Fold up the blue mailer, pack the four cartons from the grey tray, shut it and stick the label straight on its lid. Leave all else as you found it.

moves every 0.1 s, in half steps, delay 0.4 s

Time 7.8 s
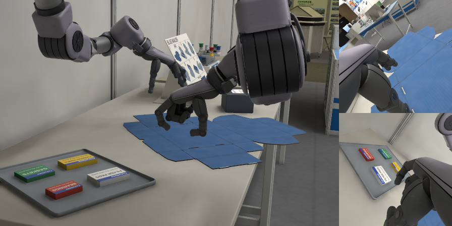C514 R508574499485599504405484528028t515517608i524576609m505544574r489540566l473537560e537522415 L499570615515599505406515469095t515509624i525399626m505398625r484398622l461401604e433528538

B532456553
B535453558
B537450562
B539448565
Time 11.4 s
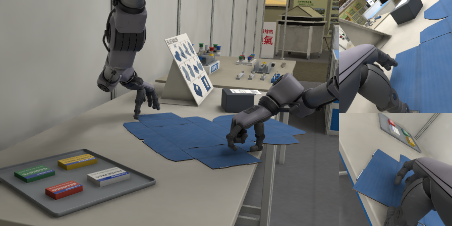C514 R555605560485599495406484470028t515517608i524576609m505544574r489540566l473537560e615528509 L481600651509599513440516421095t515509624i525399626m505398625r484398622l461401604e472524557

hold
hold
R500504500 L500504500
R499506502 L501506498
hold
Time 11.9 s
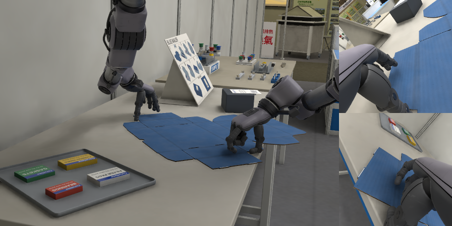C514 R554606560485599495406484470028t515517608i524576609m505544574r489540566l473537560e615529510 L481601651509599513440516421095t515509624i525399626m505398625r484398622l461401604e471523558

hold
R493502503 L507500497
R487500506t499499501 L512498493
R486500507 L513498492
R491502506t499500501 L508500491
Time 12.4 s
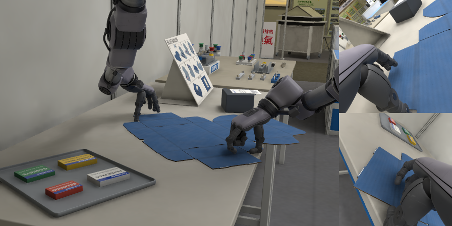C514 R554606560485599495406484470028t516517608i524576609m505544574r489540566l473537560e614529510 L482602651509599513440515421095t515509624i525399626m505398625r484398622l461401604e472523558

R499502502502502501500 L496500473500502500500
R507502497502504501500 L481502452498504499500t503500500
R509502494500504500500t497500501 L473502439t505500500
R510502495500504500500t498500501 L473502439501502498500t505501500
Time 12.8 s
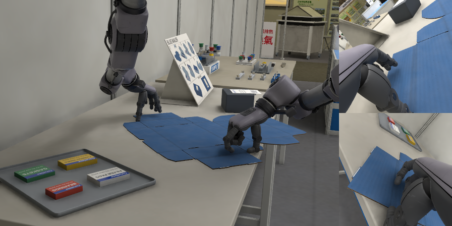C514 R552606561485599495406484470028t516516608i524576609m505544574r489540566l473537560e613530510 L483601650509599512440515421095t514509624i525399626m505398625r484398622l461401604e473525556

R510502495t498500501 L477504440500504500500t505502500
R512502496500504500500 L477504440498504499500t503503500
R513502499 L475504440
R510502499499502502500t500498501 L475504440500502500500t502503499
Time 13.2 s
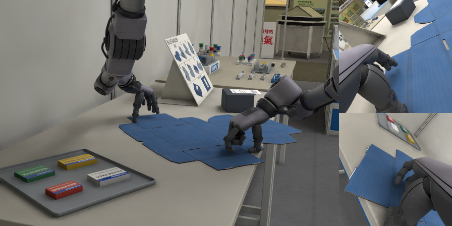C514 R553606560485599496405485472028t516517608i524576609m505544574r489540566l473537560e614529509 L480601642509599512438515423093t513506624i525399626m505398625r484398622l461401604e472529547

R508502503499504502500 L478504442500504500500t501503499
R509502504t501498500 L479504441
R510502507500502500500t501497500 L479504441t500503499
R509502508500502500500 L481504442500502500500
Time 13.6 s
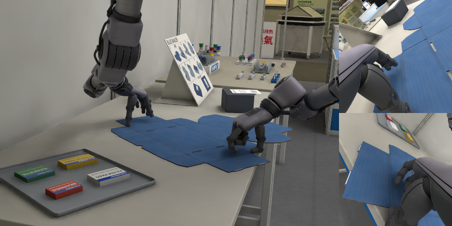C514 R556606560485599496404485475027t514518609i524576609m505544574r489540566l473537560e616528509 L475601629510599512437515424093t517507625i525399626m505398625r484398622l461401604e469533534

R508502513 L483502446t499503499
R506502516500502500500 L483504446499502497500
R507502519t500498501 L485502447499502497500t499502499
R506502523 L485502447500502500500
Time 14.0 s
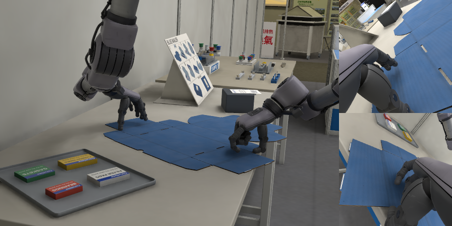C514 R557606561485599496404484476027t515518609i524576609m505544574r489540566l473537560e618528509 L471601618510599512435515425094t517508624i525399626m505398625r484398622l461401604e466535522

R505502525 L488504449t500500499
R503502528502502501500 L490504453t500498500
R502502533 L490504453t501496501
R504502534500500500500t498499501 L494504455t502496502
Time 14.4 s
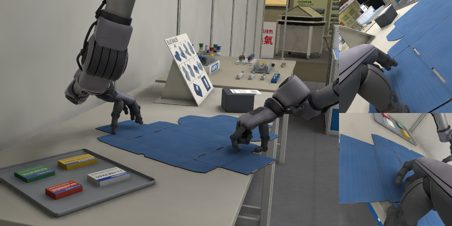C514 R559606565485599496404484478028t516517608i524576609m505544574r489540566l473537560e619528512 L467601606510599512434516426095t516509624i525399626m505398625r484398622l461401604e463535512

R504502538 L497504457
R503502543 L498504456t503500500
R500502543 L500506460
R499502545500498500500t498499500 L504506462
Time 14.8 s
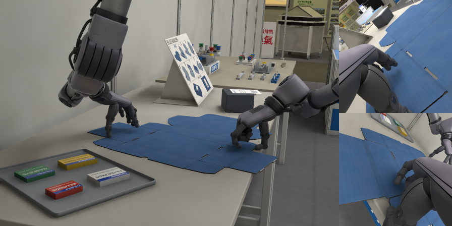C514 R560606571485599497403484479028t517516608i524576609m505544574r489540566l473537560e620530517 L465601595510599512433515427092t514506623i525399626m505398625r484398622l461401604e461534502

R499502549 L505506463501498498500t503501500
R498502551 L507504467
R498502554502498501500 L511504469499498497500
R496502557 L513504473t503500500
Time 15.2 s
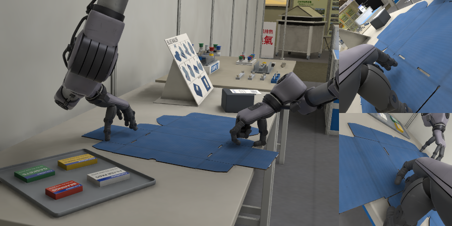C514 R560606579485599497403485479028t516516609i524576609m505544574r489540566l473537560e620532524 L465601587510599512433515427090t514503624i525399626m505398625r484398622l461401604e460532494

R497502560500498500500t499500501 L515504477501498498500t503500500
R494502563 L519504479501496498500
R494502563499496502500 L523504484
R493502565 L524504485
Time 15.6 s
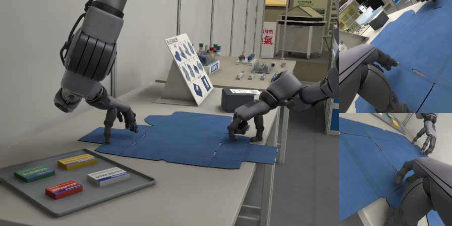C514 R560606590485599497404485478029t515516608i524576609m505544574r489540566l473537560e618534534 L466601580510599511434515426091t515505624i525399626m505398625r484398622l461401604e460530487

R492502567 L528504487501498498500
R491502568500498500500t499500501 L531504489501496498500
R488502569500496500500 L533504490501496498500
R487502571502496501500 L534504491501496498500t502498501
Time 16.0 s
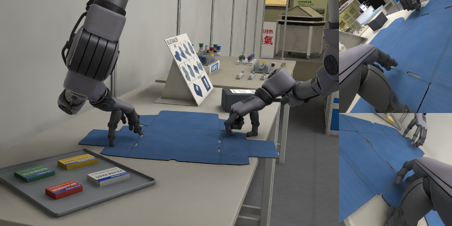C514 R558606604485599496404484476028t515517608i524576609m505544574r489540566l473537560e614536547 L470601575510599511435515425092t516506624i525399626m505398625r484398622l461401604e462530482

R485502567502496501500 L536504492501496498500t501497501
R483502566501496498500 L538504494501494498500
R479502568500494500500t499499500 L539504495501494498500
R479502561 L537504495501496498500
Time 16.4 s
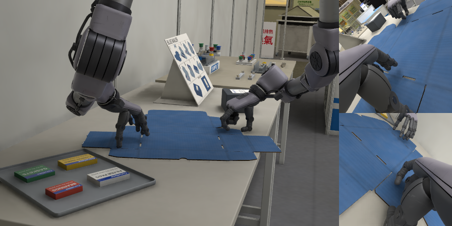C514 R556606619485599495405484474027t516518608i524576609m505544574r489540566l473537560e609535562 L476601573509599512437515424094t516507624i525399626m505398625r484398622l461401604e467530479

R488502537502498501500 L524504496
L510504495
R507498507 L497502486t503498500
R515490514 L489492481
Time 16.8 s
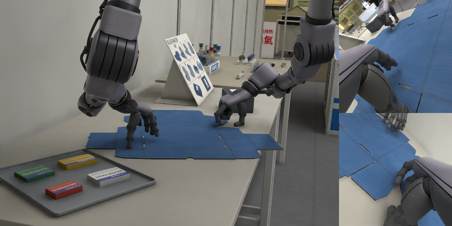C514 R552606634485599495406484471026t516518608i524576609m505544574r489540566l473537560e601531578 L484601572509599512439515422093t514507624i525399626m505398625r484398622l461401604e473530476

R513454513 L490460486
R506422499500502500500t501499500 L498426499500502500500t499503500
R508422469500510500500 L516424520499510502500t498504500
R514438438500518500500 L530440541495518504500
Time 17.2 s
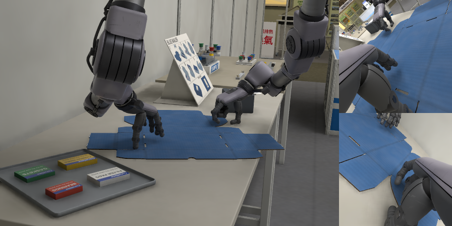C514 R551606639485599495406484470027t515518608i524576609m505544574r489540566l473537560e599528585 L486601571509599512440515422091t515504624i525399626m505398625r484398622l461401604e476530475

R522456416499524502500 L543460559493524507500
R521468406499528502500 L548474570493528507500
R521476402499530502500 L551480572493530507500t499500500
R521476399499530502500 L551482572493532507500
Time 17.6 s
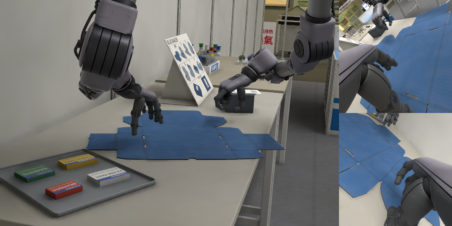C514 R553593638485599496405485473028t515517608i524576609m505544574r489540566l473537560e605531578 L486588571509599512437515424093t516507624i525399626m505398625r484398622l461401604e470527472

R520476401498528503500 L550482569493530507500
R519476402498528503500 L548482565493528507500
R519476405499528502500 L530490539497518505500
R520476401499530502500 L508496513499506502500
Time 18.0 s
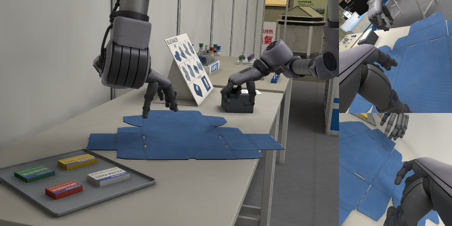C514 R558585619485599500401485493028t516517608i524576609m505544574r489540566l473537560e619534553 L496581585505600505422507437095t516508624i525399626m505398625r484398622l461401604e480536491

R518478399499528502500
R519478402501528503500 L498500499
R520476408501528503500
R519478412499526502500
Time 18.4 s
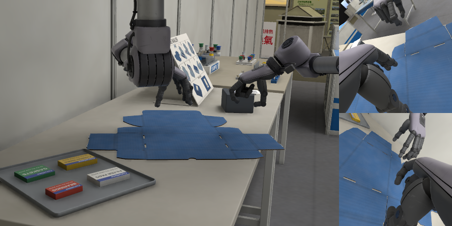C514 R562579598484599503402484514028t516517608i524576609m505544574r489540566l473537560e634527529 L505578598500600500411500454095t515508624i525399626m505398625r484398622l461401604e491538511

R511486443499516502500
R503496481500506500500
R499500502
hold
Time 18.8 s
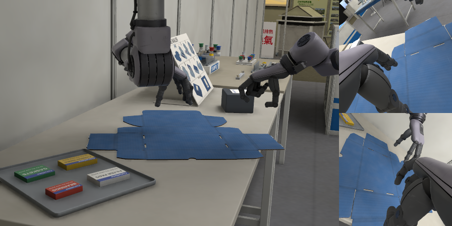C514 R566575580484599506407483533028t516517608i524576609m505544574r489540566l473537560e646511509 L505578597500600500411500454095t515508624i525399626m505398625r484398622l461401604e491538512

R500506500 L494502501
R493538503500498500500 L459512511503502495500
R485572505500496500500 L420520524507502490500
R478586505 L394524526505502489500
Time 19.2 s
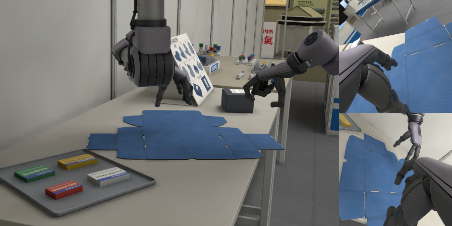C514 R568572570484598508411483543028t516517608i524576609m505544574r489540566l473537560e648505502 L505578597500600500412500453095t515508624i525399626m505398625r484398622l461401604e491538511

R482588505500498500500 L398524529506502487500
R492588505500498500500 L405526529506500487500
R494582501500498500500 L407530525507500490500
R498552499 L430552519504502493500
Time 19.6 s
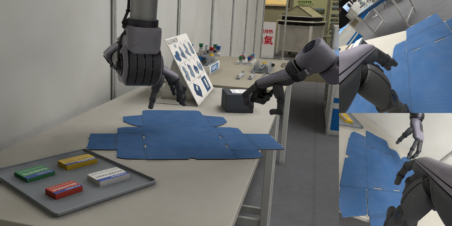C514 R567580570484598507410483541028t516517608i524576609m505544574r489540566l473537560e640510499 L497581600504600502411504454095t515508624i525399626m505398625r484398622l461401604e481538513

L459572511503500495500
L488550504
L500518500
hold
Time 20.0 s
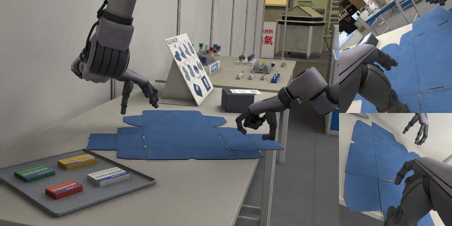C514 R564599571483598507410482540028t516517608i524576609m505544574r489540566l473537560e626519499 L475586606514599506412515456095t515508624i525399626m505398625r484398622l461401604e462534519

hold
R500516500 L501514498
R500528500 L501528498
R500524500 L500526500
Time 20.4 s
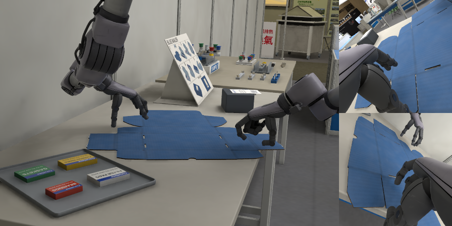C514 R564601571484598507410482540028t516517608i524576609m505544574r489540566l473537560e624519499 L470596607516598508412518456095t515508624i525399626m505398625r484398622l461401604e460533524

R500516500 L501518498
R495508504 L505508496
R490502505 L512504493
R488500504 L513502494t501500500
